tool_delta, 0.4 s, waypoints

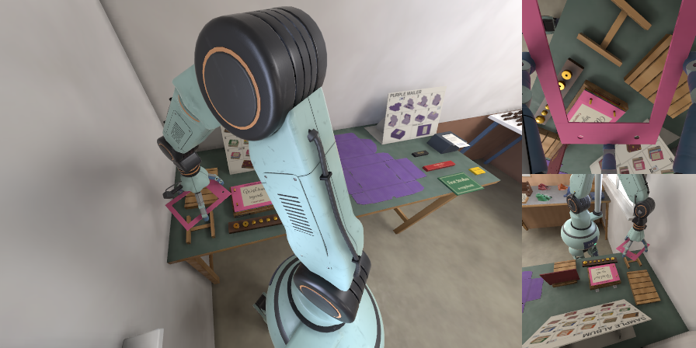R -214 545 352, 0 100 0, -32 0 95, 142, tips 0 -89 143, 77 45 142, -75 44 143. Base. Head -43 50. Camera 731, 0 76 65, 100 0 0

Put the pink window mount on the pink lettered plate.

R442524410501500425500t500504502i495495503m502498501 E501500
